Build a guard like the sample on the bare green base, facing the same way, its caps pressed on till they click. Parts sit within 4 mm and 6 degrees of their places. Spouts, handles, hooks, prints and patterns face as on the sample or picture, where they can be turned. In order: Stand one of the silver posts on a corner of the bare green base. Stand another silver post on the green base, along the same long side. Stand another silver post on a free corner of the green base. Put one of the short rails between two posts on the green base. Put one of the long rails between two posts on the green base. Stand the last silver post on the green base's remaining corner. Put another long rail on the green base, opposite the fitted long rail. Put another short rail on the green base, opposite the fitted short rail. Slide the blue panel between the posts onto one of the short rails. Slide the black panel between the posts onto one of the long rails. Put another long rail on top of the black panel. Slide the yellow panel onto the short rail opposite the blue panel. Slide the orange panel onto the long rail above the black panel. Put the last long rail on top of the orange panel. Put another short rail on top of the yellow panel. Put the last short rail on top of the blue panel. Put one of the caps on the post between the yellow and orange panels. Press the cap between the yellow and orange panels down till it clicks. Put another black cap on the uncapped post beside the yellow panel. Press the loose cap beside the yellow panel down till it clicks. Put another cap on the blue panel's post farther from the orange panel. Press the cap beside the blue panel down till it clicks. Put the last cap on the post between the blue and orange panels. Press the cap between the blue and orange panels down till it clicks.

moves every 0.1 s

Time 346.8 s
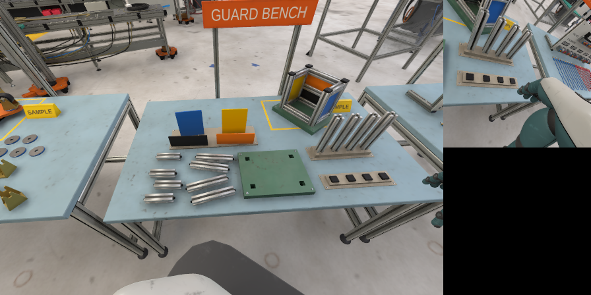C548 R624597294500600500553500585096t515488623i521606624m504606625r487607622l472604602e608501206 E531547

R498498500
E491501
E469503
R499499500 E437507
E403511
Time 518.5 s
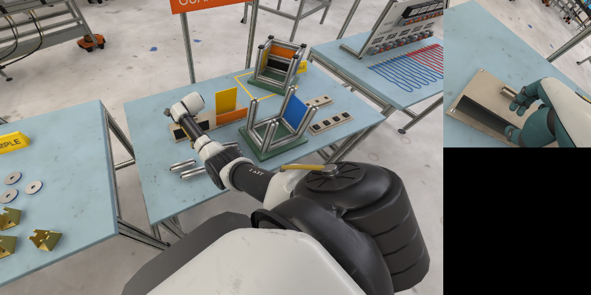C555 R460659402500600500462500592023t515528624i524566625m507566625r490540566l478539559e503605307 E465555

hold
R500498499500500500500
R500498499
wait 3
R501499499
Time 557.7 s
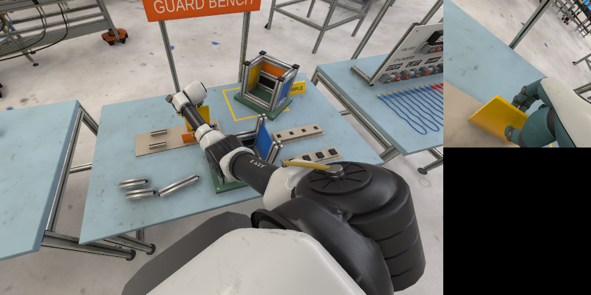C555 R466652411500600500477500597023t515528624i524566625m506566625r490540565l478539559e503600313 E465555

hold
hold
Rt500506500i500496501m500496501
hold
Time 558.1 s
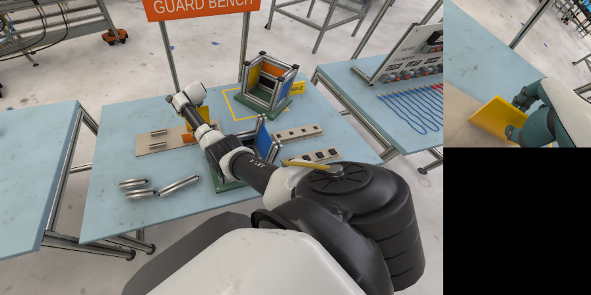C555 R466652412500600501477500597018t515530625i524564626m506564626r490540565l478539559e502600314 E465555

Ri500495500m500495500
Rt500505500i500493500m500494500
Rt500504500i500493500m500494500
Rt500505500i500494500m500495500
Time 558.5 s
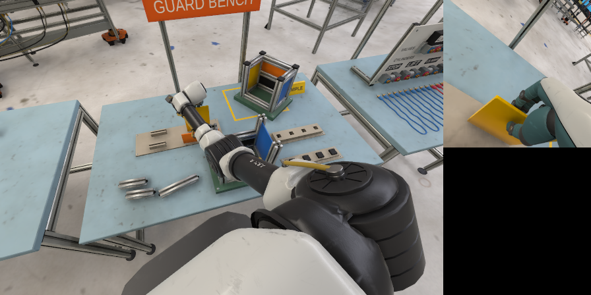C555 R466652412500600501477499597006t515535625i524556626m506557626r490540565l478539559e502600314 E465555

Rt500500499i500493499m500494499
Rt500501499i500496499m500497499
Rt500508497i499496498m500497498
Rt501517495i498494497m500496497r500500498l501500498
Rt502521493i498492497m500493497r500500497
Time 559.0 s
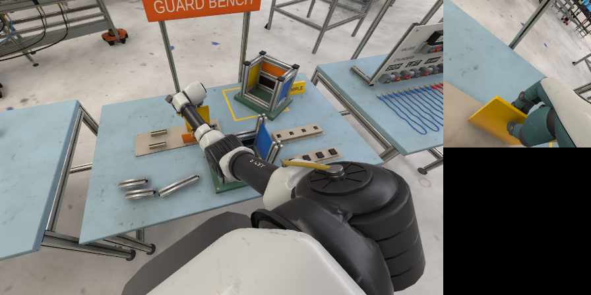C555 R466652411500600500477500597002t515536624i524553625m506553625r490541564l478539559e502600314 E465555

R500501497m499494497r500500497l501501497
Rr500500497
Rt502518493i497491496m499493496r500500497l500500498
Rl500500498
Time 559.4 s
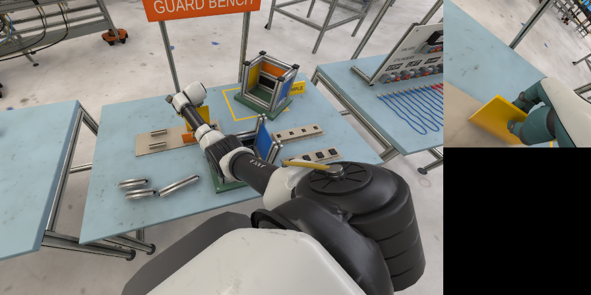C555 R466652411500600500477500597001t515538624i523554625m506554625r490541560l479540555e503600314 E465555

Rr500501497l500500498
hold
Rl500501498
Rr499501498l500501498
R500496498
R500491498
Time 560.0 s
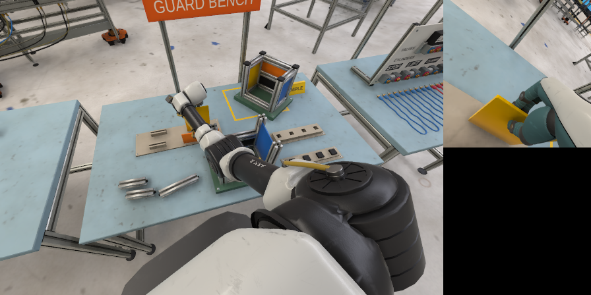C555 R466652411500600500477500597001t515538624i523554625m506554625r490542556l478541552e503600314 E465555

R500482498
R500474498
R500475498
R500482498
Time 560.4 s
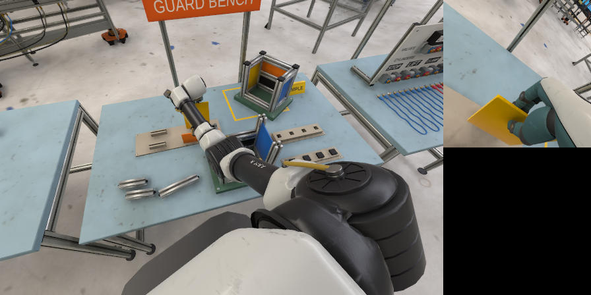C555 R466645411500600500477500597001t515538624i523554625m506554625r490542556l478541552e503600313 E465555

R500490499
hold
R500497499
hold
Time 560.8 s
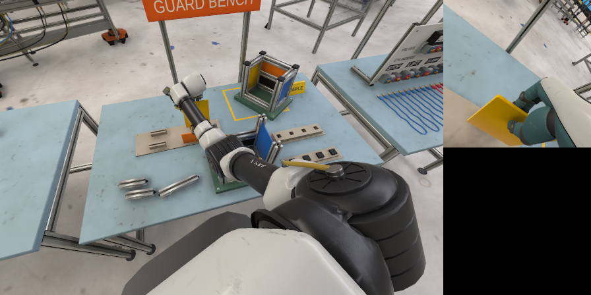C555 R466643411500600500477500597001t515538624i523554625m506554625r490542556l478541552e503600313 E465555

hold
Rr500501500l501499501
hold
Rl501499501
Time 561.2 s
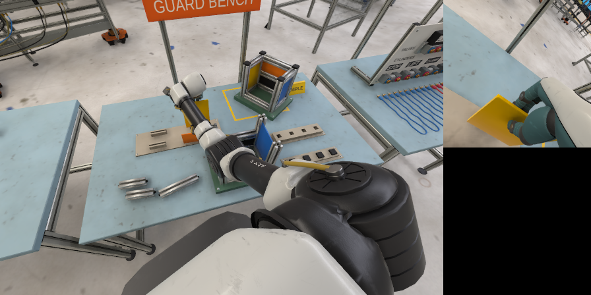C555 R466643411500600500477500597001t515538624i523554625m506554625r490543556l479541552e503600313 E465555

Rl501499501
hold
Rl501499501
hold
hold
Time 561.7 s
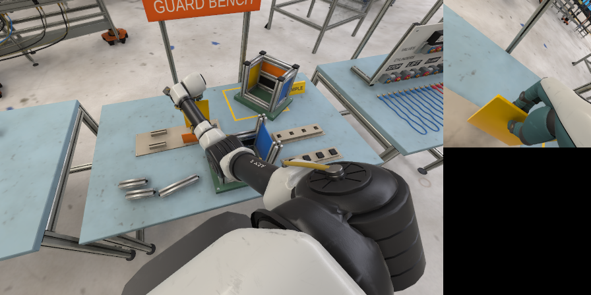C555 R466643411500600500477500597001t515538624i523554625m506554625r490543557l479539554e503600313 E465555

hold
R500493498
R500487497500499500500
R500478494500497500500
R502472489500494500500
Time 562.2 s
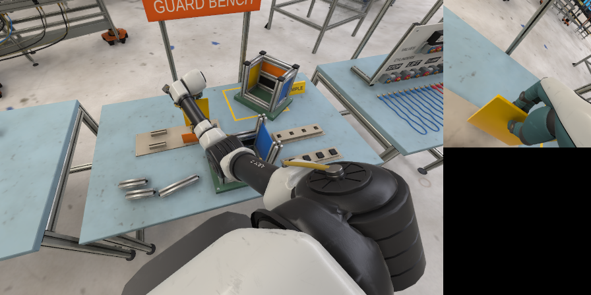C555 R466639410500600500476500597001t515538624i523554625m506554625r490543557l479539554e503601313 E465555

R503472482501490500500
R505476476501486499500
R506479471501483499500
R506478469501481500500
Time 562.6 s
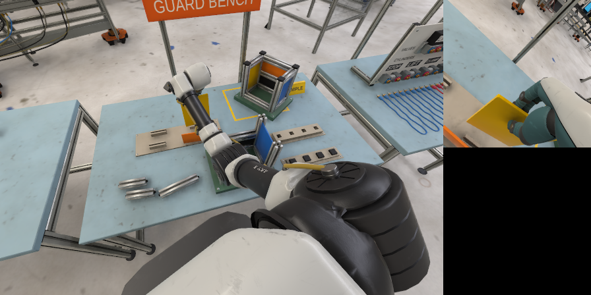C555 R468629402500600501459499591001t515538624i523554625m506554625r490543557l479539554e508606309 E465555

R506478467501480500500
R506477467501480500500
R506478468500481500500
R505478468500481500500
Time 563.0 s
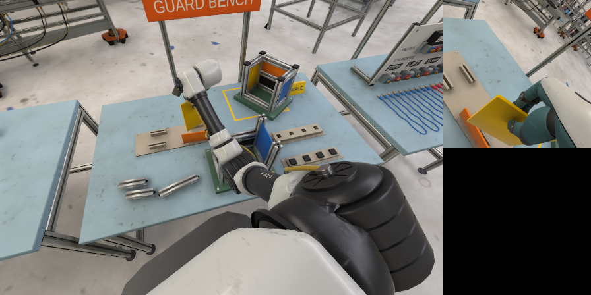C555 R470621389500600503436497576001t515538624i523554625m506554625r490543557l479539554e515611306 E465555

R505478468500481499500
R506477467501480499500
R506477467501480500500
R506478467500481500500
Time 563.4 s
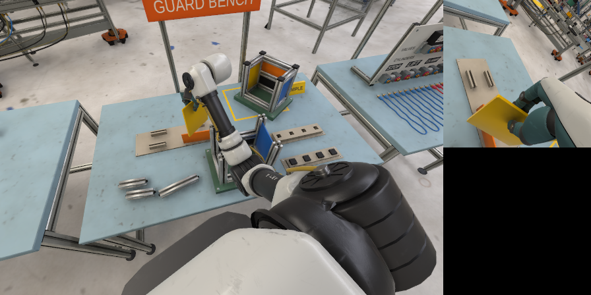C555 R473613376499600505418497556001t515538624i523554625m506554625r490543557l479539554e521613305 E465555

R506478467500481500500
R506477467500480500500
R505478468500480500500
R506478468500481500500
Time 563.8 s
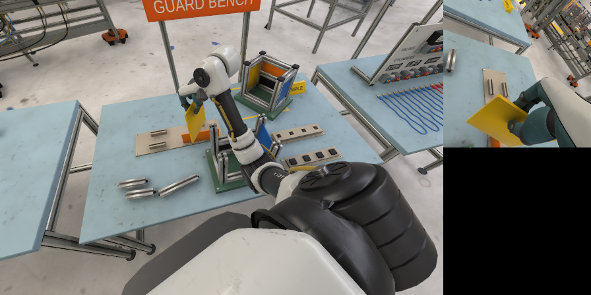C555 R475605364498600506405496532001t515538624i523554625m506554625r490543557l479539554e528613308 E465555

R508478469501481500500
R512477471501481500500
R519477475500480500500
R525478478500481500500
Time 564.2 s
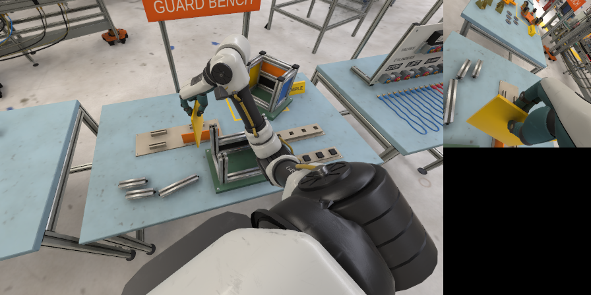C555 R479597354497600507400496509001t515538624i523554625m506554625r490543557l479539554e543608313 E465555

R529480482500483500500
R529482485500485500500
R527483488500486500500
R523485490499489500500
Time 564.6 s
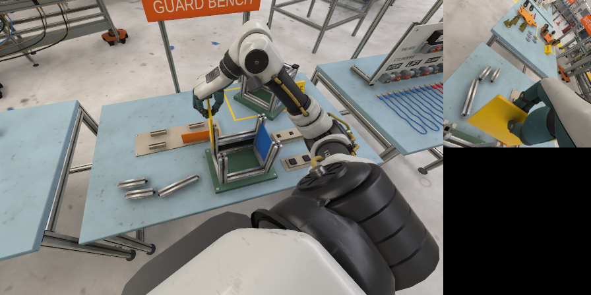C555 R492590346496600508402498482001t515538624i523554625m506554625r490543557l479539554e573588318 E465555

R516491493499492501500
R509501496499495501500
R503508499
R500510500
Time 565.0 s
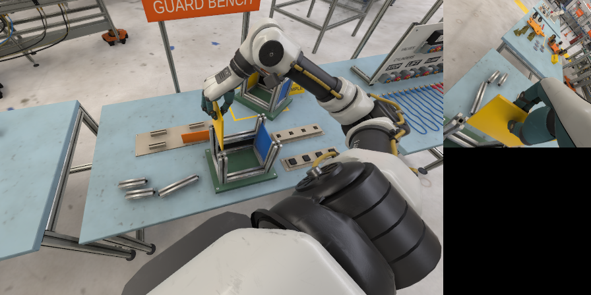C555 R497589344495600507403497474001t515538624i523554625m506554625r490543557l479539554e587573316 E465555

R499508501
hold
R498500500
hold
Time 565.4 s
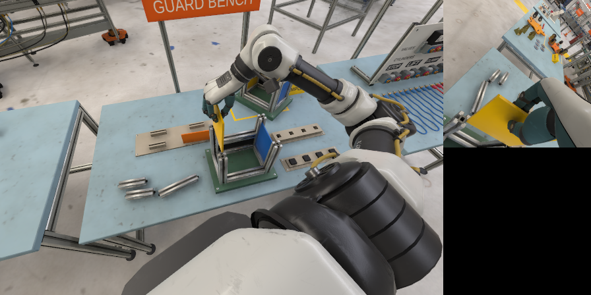C555 R497592344495600506403497475001t515538624i523554625m506554625r490543557l479539554e588572315 E465555

hold
hold
hold
R497499501
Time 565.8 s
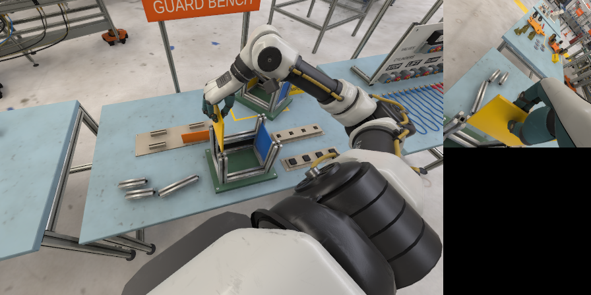C555 R497593344495600506403497475001t515538624i523554625m506554625r490543557l479539554e588572315 E465555

hold
hold
hold
hold
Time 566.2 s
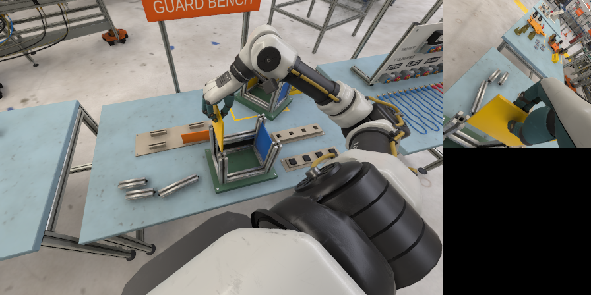C555 R497593345495600506403497475001t515538624i523554625m506554625r490543557l479539554e587574315 E465555

B498499500
B492496500
B486493500
R501497497501500500500 B486494500
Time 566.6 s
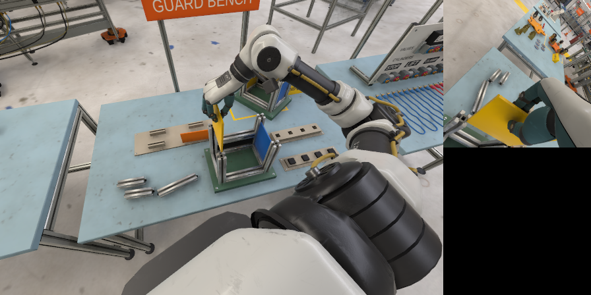C555 R497593345495600506403497475001t515538624i523554625m506554625r490543557l479539554e589574314 E465555

hold
hold
hold
hold
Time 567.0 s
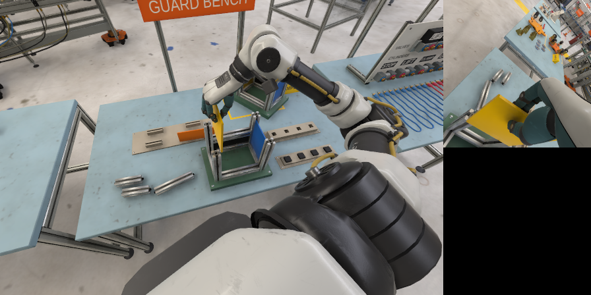C555 R496592345495600507403497475001t515538624i523554625m506554625r490543557l479539554e585575316 E465555

hold
hold
hold
hold
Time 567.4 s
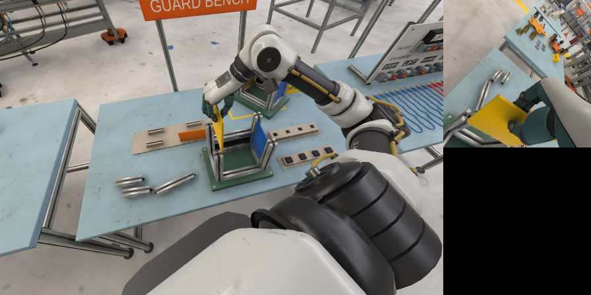C555 R497593345495600507403497475001t515538624i523554625m506554625r490543557l479539554e587574315 E465555

hold
hold
R496494500
R495489501
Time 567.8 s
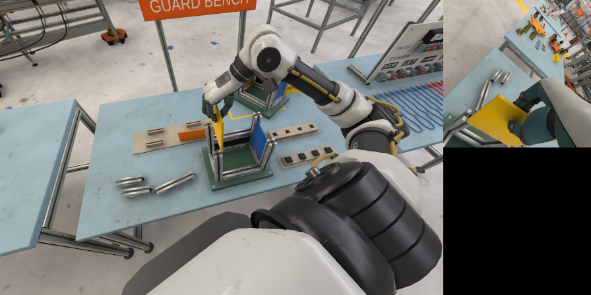C555 R497592345495600507403497475001t515538624i523554625m506554625r490543557l479539554e586575316 E465555

R491486504501500501500
R487487507
R487496506
R491505503500500500500
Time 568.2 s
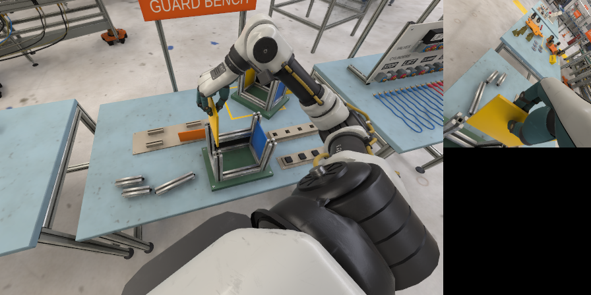C555 R493588347494600508403496475001t515538624i523554625m506554625r490543557l479539554e576584319 E465555

R496510501
R499509499
R500505499
hold
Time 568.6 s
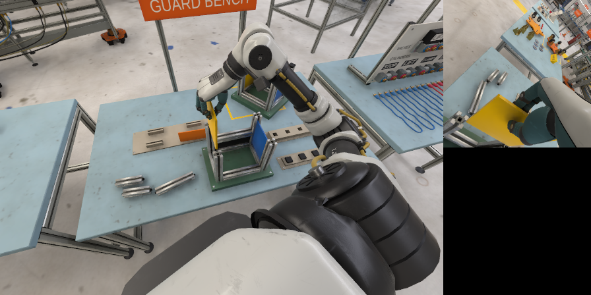C555 R492593347494600507403496475001t515538624i523554625m506554625r490543557l479539554e575587317 E465555

hold
hold
R498501498
R499504497501500501500
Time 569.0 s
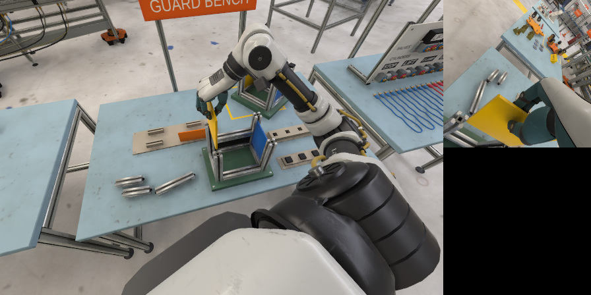C555 R492593347494600508403496475001t515538624i523554625m506554625r490543557l479539554e575587317 E465555

R500506498
R500506499
R499505498
R499504498499500499500
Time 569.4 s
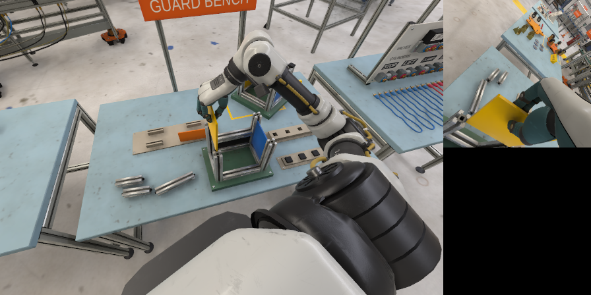C555 R493596347493599508403495475001t515538624i523554625m506554625r490543557l479539554e577587315 E465555

R498502499498500499500
R497502501
R497502502498500500500
R498502503498500499500
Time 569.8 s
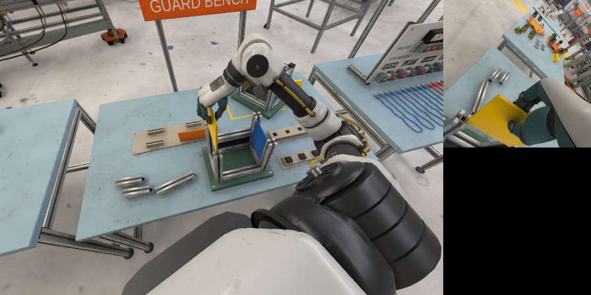C555 R492597347494600506403495475001t515538624i523554625m506554625r490543557l479539554e575589315 E465555

R498502503498500499500
R498504503498500499500
R498504502498500499500
R498503501
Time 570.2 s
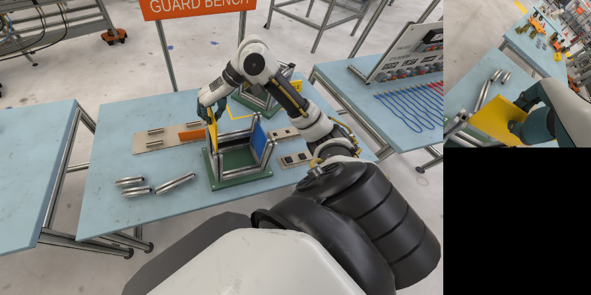C555 R492600349495600502403496475001t515538624i523554625m506554625r490543557l479539554e572593315 E465555

R499501500499500500500
hold
hold
hold
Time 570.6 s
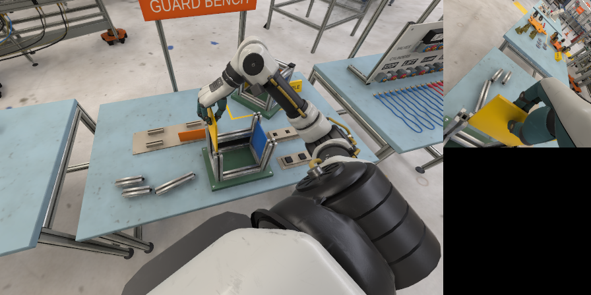C555 R492600349495600501403495475001t515538624i523554625m506554625r490543557l479539554e571593315 E465555

hold
hold
hold
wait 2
R499503499
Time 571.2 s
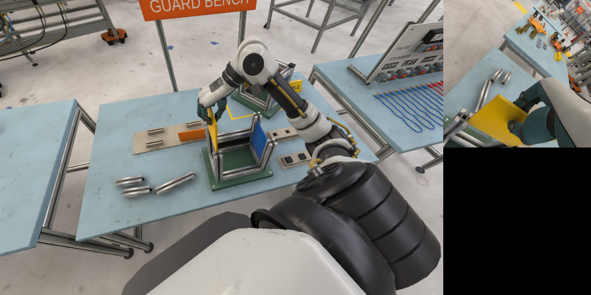C555 R492601349495600501403495475001t515538624i523554625m506554625r490543557l479539554e571593315 E465555

R499509499
R499518499
R500524499
R499528499
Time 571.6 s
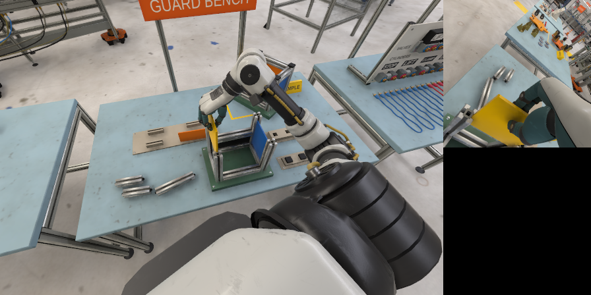C555 R492609349495600501403495475001t515538624i523554625m506554625r490543557l479539554e571596312 E465555

R499529499
R499530499
R499529499
R499529499
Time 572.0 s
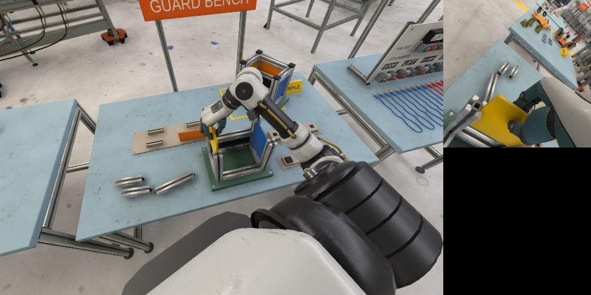C555 R492620349495600501403495475001t515538624i523554625m506554625r490543557l479539554e570603306 E465555

R499529499
R499529499
R499528499
R499525499500500499500
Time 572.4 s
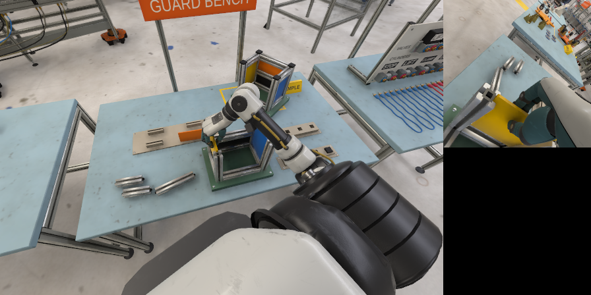C555 R492634349495600501403495475001t515538624i523554625m506554625r490543557l479539554e566609300 E465555

R499520499
R499515499
R499511499
R499508499
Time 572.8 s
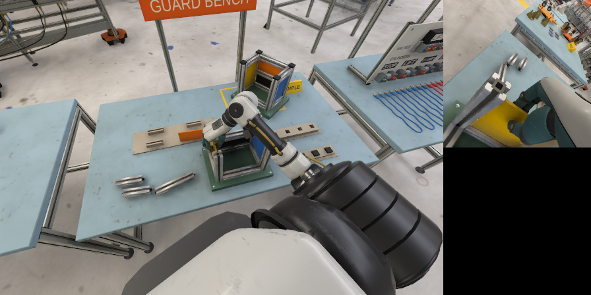C555 R492641349496600501403496475001t515538624i523554625m506554625r490543557l479539554e564613297 E465555

R499506499
R499503499
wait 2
Rt501509497i499495498m500496498l500499500
Rt501500500i500499500m500499500l500500501
Rt500498500i500502500m500502500l500501500
